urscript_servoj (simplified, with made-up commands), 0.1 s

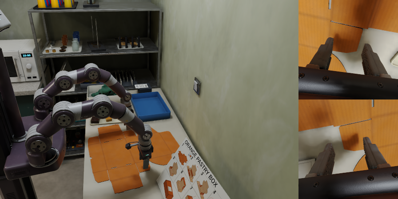R joints 2 48 25 66 8 42 -8, 546 -182 862, 0 10 -100, -1 100 10, 58. L joints 2 52 15 74 9 40 -8, 542 186 862, -1 -10 -100, -2 100 -10, 58. Torso joints 722. Base. Camera 246 -1126 1803, 29 83 -48, 95 -32 2
right: servoj([0.0307, 0.8371, 0.4277, 1.1539, 0.1446, 0.7335, -0.1449])
right: rq_move(98)
left: servoj([0.0395, 0.9012, 0.2663, 1.2922, 0.1494, 0.6958, -0.1398])
left: rq_move(98)
set_torso([0.722])
set_base([0.000, 0.000, 0.0000])

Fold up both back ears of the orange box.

right: servoj([0.0298, 0.8183, 0.4196, 1.1642, 0.1416, 0.7488, -0.1404])
left: servoj([0.0388, 0.8745, 0.2696, 1.2996, 0.1469, 0.7105, -0.1357])
set_torso([0.698])
